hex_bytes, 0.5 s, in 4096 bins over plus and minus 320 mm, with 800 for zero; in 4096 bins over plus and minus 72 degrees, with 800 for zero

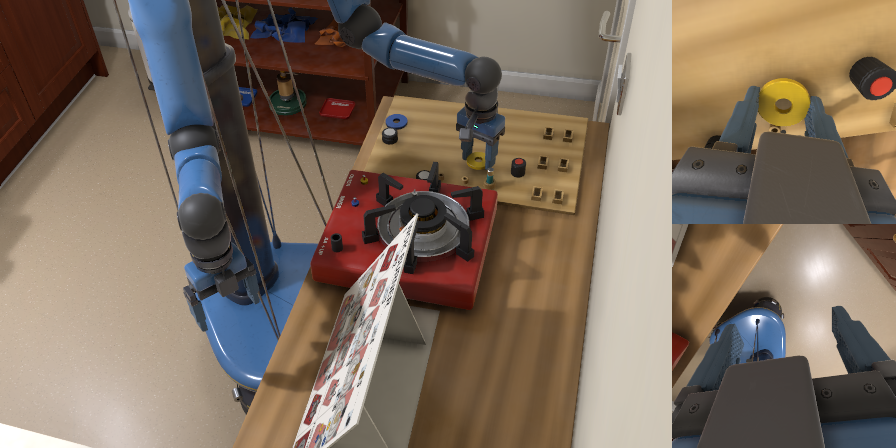R -286 1113 893, 1 100 -5, -84 -2 -55, 94. L 224 1212 1368, 1 100 -1, 78 -1 -63, 49. Base. Camera 1259, -6 71 70, 100 8 0

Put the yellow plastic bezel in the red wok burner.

8008008008008008000006366D561F7F97FDA60958800800800
